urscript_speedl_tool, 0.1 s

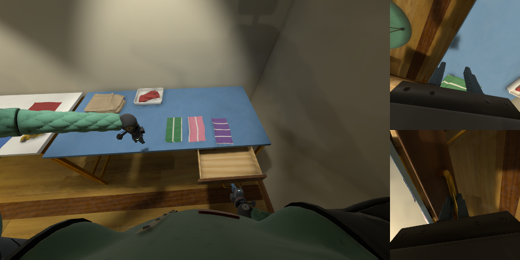R 260 942 242, -5 61 79, 5 80 -60, 12. L -347 709 480, -1 99 17, -39 -16 91, 44. Base. Camera 1668, 0 79 61, 100 0 0

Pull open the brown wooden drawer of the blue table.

speedl(in_tool([-0.008, 0.015, -0.019, 0.00, 0.00, 0.00]), a=5) # right
rq_move(242) # right
speedl(in_tool([0.000, 0.000, 0.000, 0.00, 0.00, 0.00]), a=5) # left
rq_move(153) # left
set_base([0.000, 0.000, 0.00])
